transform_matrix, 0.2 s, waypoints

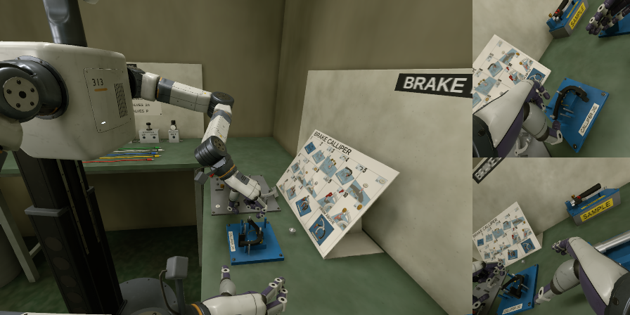R 538 -264 84, 18 91 -36, 98 -20 0, 96, tips 15 -12 123, 21 106 124, 4 106 125, -13 107 122, -28 104 102. L 523 -50 76, 8 7 -99, -96 27 -6, 33, tips 16 -14 112, 15 -81 114, 6 -43 74, -10 -40 66, -22 -39 59. Base. Camera 520 -575 474, -6 93 -37, 100 8 2
right matrix: 0.069 0.981 0.183 0.538 0.357 -0.196 0.913 -0.264 0.931 0.002 -0.364 0.084; gripper: 0.096; thumb: 0.015 -0.012 0.123; index: 0.021 0.106 0.124; middle: 0.004 0.106 0.125; ring: -0.013 0.107 0.122; little: -0.028 0.104 0.102
left matrix: -0.260 -0.962 0.085 0.523 -0.961 0.266 0.070 -0.050 -0.090 -0.063 -0.994 0.076; gripper: 0.033; thumb: 0.016 -0.014 0.112; index: 0.015 -0.081 0.114; middle: 0.006 -0.043 0.074; ring: -0.010 -0.040 0.066; little: -0.022 -0.039 0.059
base: 0.000 0.000 0.000

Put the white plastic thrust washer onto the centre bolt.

right matrix: 0.069 0.981 0.183 0.538 0.358 -0.196 0.913 -0.264 0.931 0.002 -0.364 0.084
left matrix: -0.276 -0.959 0.060 0.491 -0.959 0.279 0.057 -0.008 -0.072 -0.042 -0.997 0.068; gripper: 0.020; thumb: 0.017 -0.024 0.106; index: 0.016 -0.071 0.107; middle: 0.006 -0.043 0.075; ring: -0.010 -0.041 0.066; little: -0.021 -0.039 0.060
